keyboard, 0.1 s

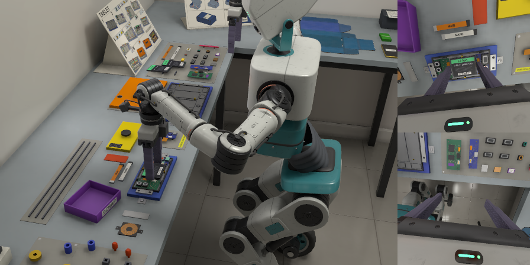R 162 762 1887, 0 100 0, 26 0 96, 128. L -122 874 1169, 0 100 -1, 20 1 98, 76. Base. Camera 1726, 1 54 84, 100 -2 0

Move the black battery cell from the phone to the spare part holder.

L> x13
